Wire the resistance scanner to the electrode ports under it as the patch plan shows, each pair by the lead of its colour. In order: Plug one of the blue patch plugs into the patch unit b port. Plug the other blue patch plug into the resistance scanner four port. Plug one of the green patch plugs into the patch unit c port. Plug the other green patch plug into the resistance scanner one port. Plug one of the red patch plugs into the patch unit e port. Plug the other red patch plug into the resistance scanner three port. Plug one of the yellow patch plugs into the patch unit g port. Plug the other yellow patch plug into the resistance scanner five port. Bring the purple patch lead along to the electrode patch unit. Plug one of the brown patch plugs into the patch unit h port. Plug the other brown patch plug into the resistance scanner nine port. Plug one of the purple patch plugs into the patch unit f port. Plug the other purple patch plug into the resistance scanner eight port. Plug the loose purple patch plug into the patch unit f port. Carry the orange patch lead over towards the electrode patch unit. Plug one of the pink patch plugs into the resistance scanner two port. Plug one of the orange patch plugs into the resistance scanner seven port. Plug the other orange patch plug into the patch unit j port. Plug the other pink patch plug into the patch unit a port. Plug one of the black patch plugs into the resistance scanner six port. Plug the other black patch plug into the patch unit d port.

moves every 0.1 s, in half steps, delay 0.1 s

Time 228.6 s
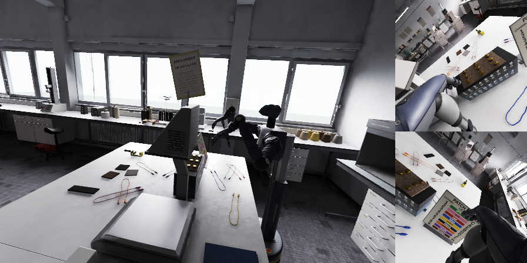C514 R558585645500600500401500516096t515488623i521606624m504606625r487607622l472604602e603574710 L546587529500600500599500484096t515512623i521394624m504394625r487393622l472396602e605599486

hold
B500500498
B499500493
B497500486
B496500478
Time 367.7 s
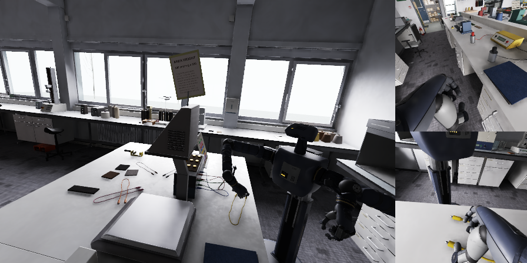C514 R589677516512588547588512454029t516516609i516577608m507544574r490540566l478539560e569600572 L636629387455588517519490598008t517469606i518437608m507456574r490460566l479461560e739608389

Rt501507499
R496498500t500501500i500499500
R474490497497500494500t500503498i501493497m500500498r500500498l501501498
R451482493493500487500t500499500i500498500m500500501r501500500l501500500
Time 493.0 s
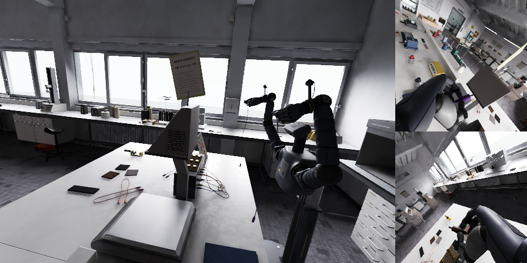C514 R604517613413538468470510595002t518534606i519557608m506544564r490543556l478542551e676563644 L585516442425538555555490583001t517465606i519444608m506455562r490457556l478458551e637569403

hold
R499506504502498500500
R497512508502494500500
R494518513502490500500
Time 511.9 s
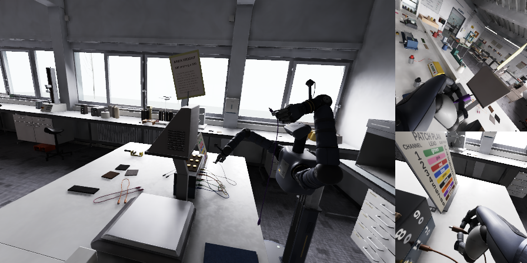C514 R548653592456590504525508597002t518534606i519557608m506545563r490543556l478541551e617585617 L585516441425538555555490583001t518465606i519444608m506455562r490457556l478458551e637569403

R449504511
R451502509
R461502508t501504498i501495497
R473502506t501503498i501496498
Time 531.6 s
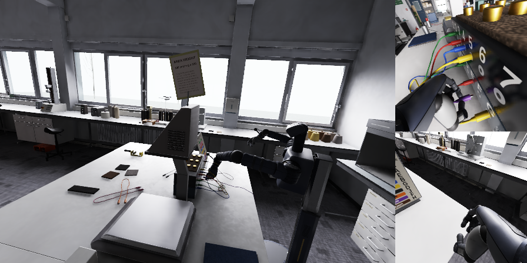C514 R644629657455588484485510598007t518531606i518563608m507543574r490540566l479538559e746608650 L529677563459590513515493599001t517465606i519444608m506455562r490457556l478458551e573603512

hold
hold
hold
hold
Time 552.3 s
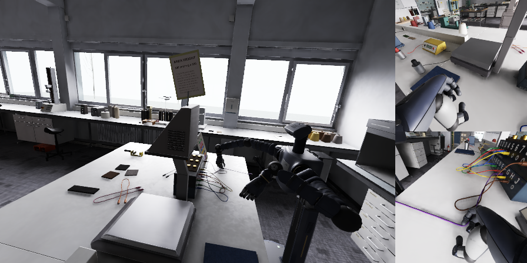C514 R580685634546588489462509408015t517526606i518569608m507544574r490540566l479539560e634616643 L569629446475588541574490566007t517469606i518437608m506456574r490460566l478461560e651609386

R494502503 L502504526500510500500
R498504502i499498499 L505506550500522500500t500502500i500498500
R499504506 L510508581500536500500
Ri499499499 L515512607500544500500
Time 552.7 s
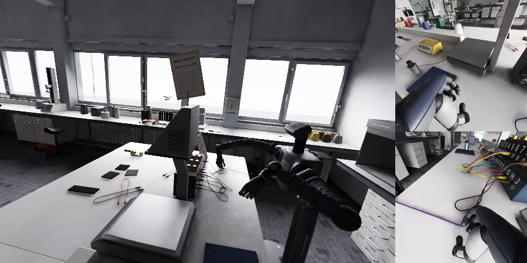C514 R580685633546588489462509408015t517526606i518567608m507544574r490540566l479539560e635615644 L570630451478588543579490560011t518471606i518435607m506456574r490460566l478461560e651608386

L519512617500548500500
L518512617500550500500e455446523
L517512617500550500500
Ri499498498 L517510617500550500500
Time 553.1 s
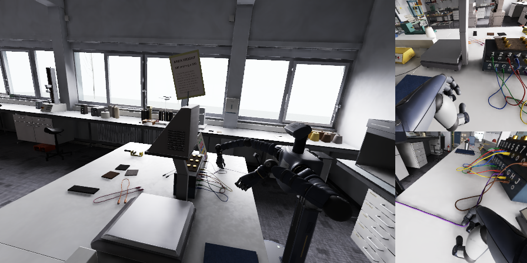C514 R581685634546588489462509408015t517526606i517568608m507544574r490540566l479539560e635615644 L575632475494588548595491529011t517471606i518434608m506456574r490460566l478461560e642598390

L519512619500550500500
L519512619500550500500
R494502503500502500500 L519514619502550500500e426456565
L521516618502550500500e427462571
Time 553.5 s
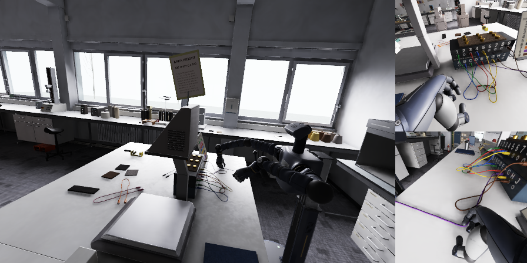C514 R581685634546588489462509408015t517526606i517568607m507544574r490540566l479539560e635615644 L580635500512588545599491492011t517471606i518434608m506456574r490460566l478461560e627587400

Ri499498500 L524520616503548504500e428476575
L532522611505544505500e430488577
L537524608509544507500e434498578
R502500500i499500501 L539528608509542507500e437506582
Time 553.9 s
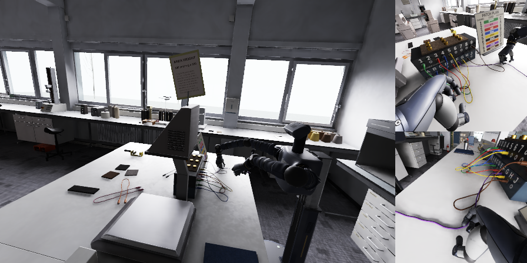C514 R580685634546588489461509408014t517526606i517566607m507544574r490540566l479539560e634615644 L586639525526588540590492458011t517471606i518434608m506456574r490460566l478461560e611581416

L539530608509542509500e440512589
Ri498501501 L540530610509542509500e444516593
L539530608509540509500e450524600
L541530607509540509500e456528603
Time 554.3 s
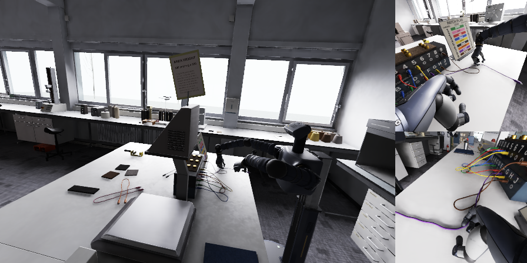C514 R580685634546588489461509408014t517526606i517566607m507544574r490540566l479539560e635615644 L595646548534587535572500431011t517471606i518434608m506456574r490460566l478461560e598582436

L541530607509542509500e465528606
L541532607509540507500
Ri498501501 L547536602507536507500
L552542596507534505500
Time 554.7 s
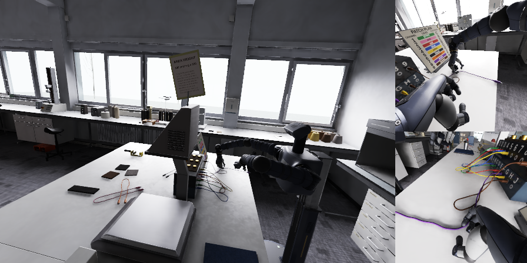C514 R580685634546588489461509408014t517526606i517566607m507544574r490540566l479539560e635615644 L604651568538588530551507414011t517471606i518434608m506456574r490460566l478461560e590589459

Ri498502501 L559550587505528503500
L564558580502522502500
L568560577502520502500e506572588
Re498496498 L567560571500518502500e513602575
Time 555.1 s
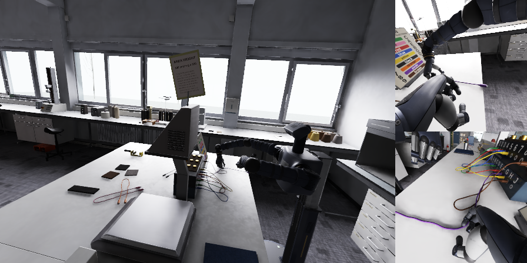C514 R580685634546588489461509408014t517526606i517567608m507544574r490540566l479539560e635615644 L618663589543588522527511404011t517471606i518434608m506456574r490460566l478461560e588602480

L555550557500514500500e516602554
L538536539502510500500e517586538
L519516520e510546517
Le505518505
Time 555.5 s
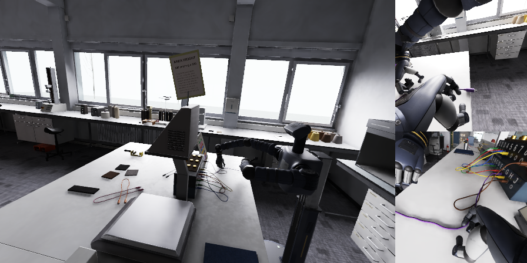C514 R580685634546588489461509408014t517526606i517567608m507544574r490540566l479539560e635615644 L630674602545588518516512402011t517471606i518434608m506456574r490460566l478461560e591622493

L500500500500500500500
hold
Ri498502500
hold
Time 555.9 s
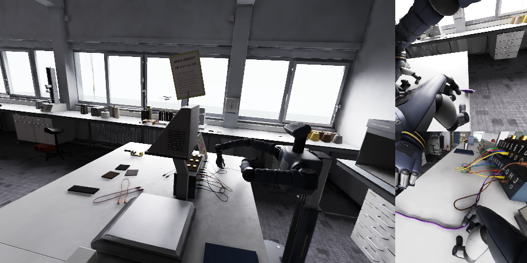C514 R580685634546588489461509408014t517526606i517568607m507544574r490540566l479539560e634615644 L631674603545588518515512402011t517471606i518434608m506456574r490460566l478461560e592624494

hold
hold
L498500498
Ri498501501
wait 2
R501502506 L492486483496488499500t500499500i500502499e491488481
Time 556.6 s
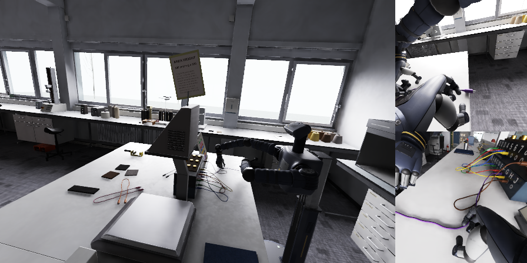C514 R580685634546588489461509408015t517526606i517568607m507544574r490540566l479539560e634615644 L631674603545588518515512402011t517471606i518434608m506456574r490460566l478461560e592624493

R504502512i498501501 L485468464493474497500t501494498i501507497m500500498r500500498l501500498e486492462
R506502517 L478444445489458495500t500498499i500502499m499500500r500501500l501500500e483500440
R507502523 L472430429487446494500t501493498i501506498m500500498r500500498l500499498e485492435
R510502529i499498500 L466428416487442494500t500501501i500500501m500500501r500500501l500500501
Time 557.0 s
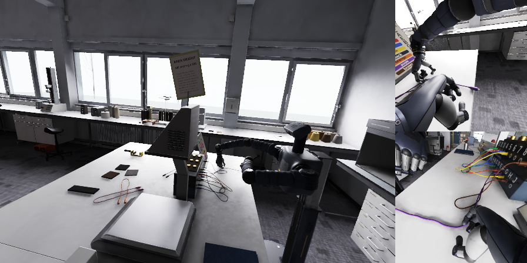C514 R580685636546588489461508408016t517526606i517570608m507544574r490540566l479539560e635615644 L627665593542588523538505408006t518468605i518438606m506456573r490460565l479461559e589623485

R511504535i499497500 L463434408489446495500t500496499i501505499m500500498r500499499l500500499
R514504540i500495499 L462452400491454495500t499503502i499497502m500500502r500500502l500500501
R517506546i500493499 L459466395494462497500r500500501
R519508550i500490498 L458476391496468499500m500500502
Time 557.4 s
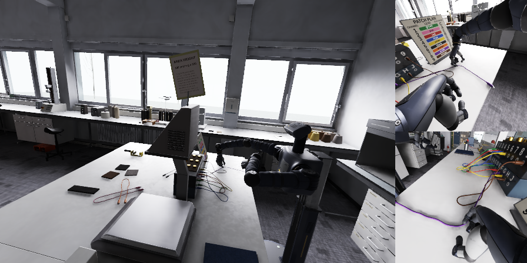C514 R582684642545588488461508408019t518526606i516575609m507544574r490540566l479539560e634616643 L618653573535588532570498429003t518466606i518440607m506457573r490460565l479461559e586617468

R519508552i501487497 L458482389498470498500
R522510555i502483496 L458484391497472496500
R525512561i503478495 L459484395495472497500
R516506544i501489497 L452482400496472499500
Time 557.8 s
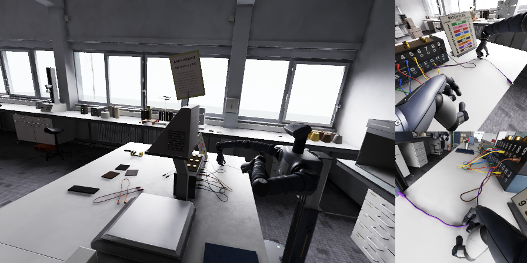C514 R585685652546588489461509408014t518526606i517566607m507544574r490540566l479539560e632620641 L608649548528587539585497447007t517468607i518437608m506456574r490460566l478461559e590614442

R505496520i500502500 L443482399498472498500
R495474495i499506501 L441484399500474498500
R493454479i499506501 L446488409498478498500
R495440480 L451486414498478498500
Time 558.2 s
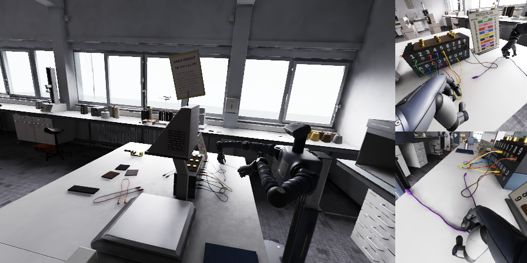C514 R585682655546588489461509408013t518526606i518565607m507544574r490540566l479539560e630623639 L596645527520588544594496465007t517468607i518437608m506456574r490460566l478461559e601612419

R499428490i500502501 L452482404498474498500
R500430498 L454482387498472498500
R502460498e507482507 L461482378500472498500e600488423
R501488496e502490502 L471482379500472498500e604488433
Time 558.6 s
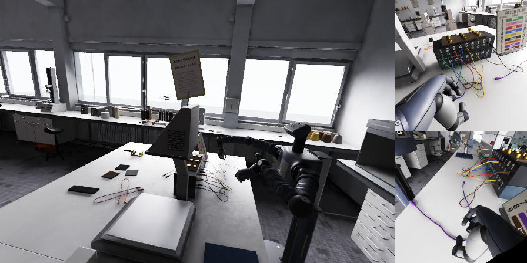C514 R585668653546588489461509408014t517526606i517568608m507544574r490540566l479539560e635611644 L585641505513588546599494484007t517468607i518437608m506456574r490460566l478461559e617611402

R502500500 L480482388500472500500
L483482391498470500500
L477482392498470498500
L466480392500464498500
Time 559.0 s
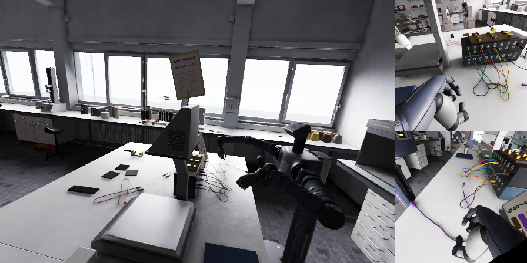C514 R585668653546588489461509408014t517526606i517568608m507544574r490540566l479539560e636610645 L580637480502588548600494507007t517468607i518437608m506456574r490460566l478461559e640610389

L463480394500454498500
L464478400499446496500
L467476412499440496500
L474478429500442498500
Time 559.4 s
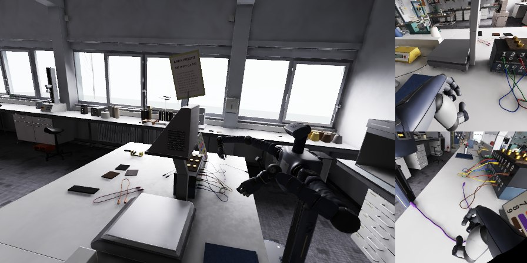C514 R585668653546588489461509408014t517526606i517568608m507544574r490540566l479539560e636610645 L572632457488588546591491541007t517468607i518437608m506456574r490460566l478461559e651610386

L478482447500454500500
L485488464500470500500
L492494483500486500500
hold
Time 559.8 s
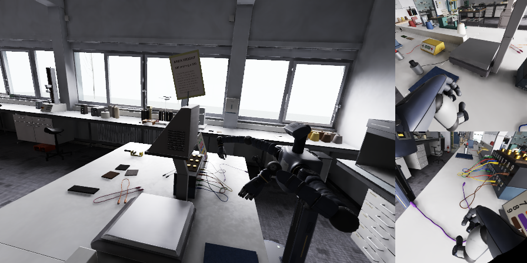C514 R585668653546588489461509408014t517526606i517568608m507544574r490540566l479539560e636610645 L567629446475588541575490566007t517468607i518437608m506456574r490460566l478461559e651610386

L500500502
hold
hold
hold
L502502502
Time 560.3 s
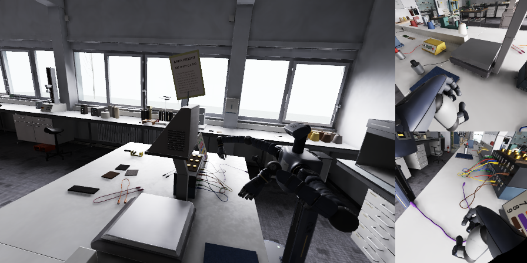C514 R585668653546588489461509408014t517526606i517568608m507544574r490540566l479539560e636610645 L567629446475588541574490566007t517468607i518437608m506456574r490460566l478461559e650610386

hold
L502500500
hold
hold
R513480494494506503500t500502500i500497500
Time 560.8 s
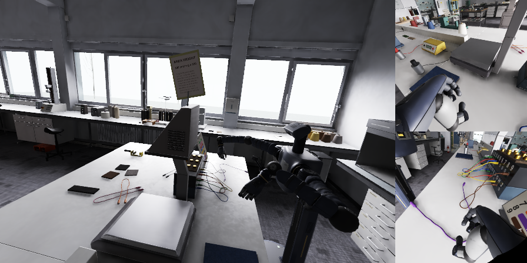C514 R585668653546588489461509408014t517526606i517568608m507544574r490540566l479539560e636610645 L567629447475588541574490566007t517468607i518437608m506456574r490460566l478461559e650610386

R528460486491510505500t500505500i500495500
R551458477491514505500
R570466464490514503500t500502499i500498499l500500499
R582480454492514503500t501507497i502493496m500500498r500500497l500500497
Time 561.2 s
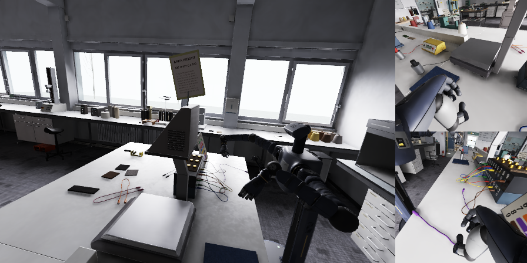C514 R593661648542588481454503411008t518530606i518563608m507544574r490540566l479539560e649605652 L567629447475588541574490566007t517468607i518437608m506456574r490460566l478461559e650610386

R591492445496514501500t500499500i500498500m499500500r499500500l500500499
R597498440498514500500t500504499i501494498m500500499r500500499l500500499
R598500440500514500500t500498502i499503502m500500502r500500502l500500501
R593518444500516500500m500500501r500500501
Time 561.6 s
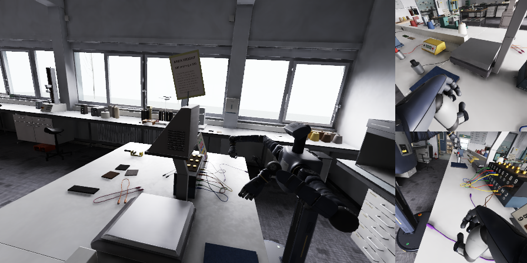C514 R612659636539589475445500416002t518534605i519558606m506543573r490540565l479540558e678607660 L567629447475588541574490566007t517468607i518437608m506456574r490460566l478461559e650610386

R580546452498518500500
R560560465498516498500
R537558479500512498500
R519540489
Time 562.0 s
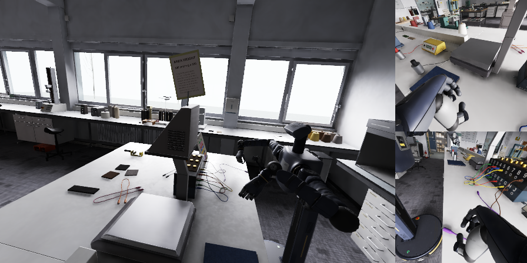C514 R628668627536588470436500423006t518532606i518562608m506543574r490540566l478540559e700617659 L568629447475588541574490566007t517468607i518437608m506456574r490460566l478461559e650610386

R508516497498502500500
R502502500
hold
Rt500499500i500501500
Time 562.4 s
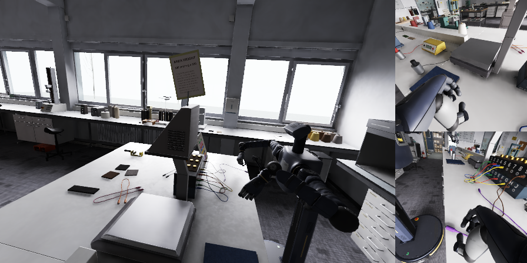C514 R629672626535588469434500425006t518532606i518562608m506543574r490540566l478540559e703618658 L567629447475588541574490566007t517468607i518437608m506456574r490460566l478461559e650610386

R501510492t499496500i499503500
R503522479
R506530471502502500500
R506534469i500501500
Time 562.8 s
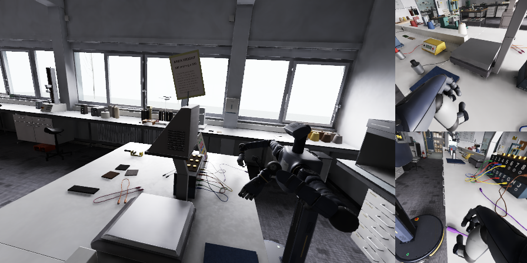C514 R630674624535588469434500424010t517529606i518565608m506543574r490540566l478540559e703617658 L567629447475588541574490566007t517468607i518437608m506456574r490460566l478461559e650610386

R506534473
R508536483
R507532493
R504524499
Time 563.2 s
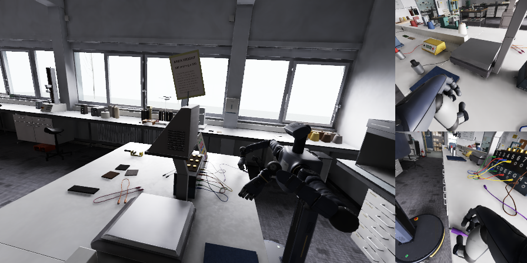C514 R631683618535588469434501425011t517528606i518566608m506543574r490540566l478540559e703617658 L567629447475588541574490566007t517468607i518437608m506456574r490460566l478461559e650610386

R500514500
R500508500
R500504500
hold
hold
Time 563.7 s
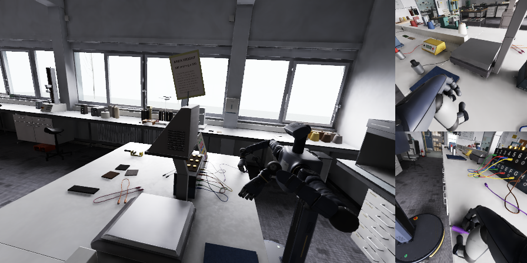C514 R631686618535588469434500425012t517528606i518566608m506543574r490540566l478540559e702617659 L568629446475588541574490566007t517468607i518437608m506456574r490460566l478461559e650610386

Rt500505500i500495500
R500500500
hold
Ri501495500
Rt500501500i501495500
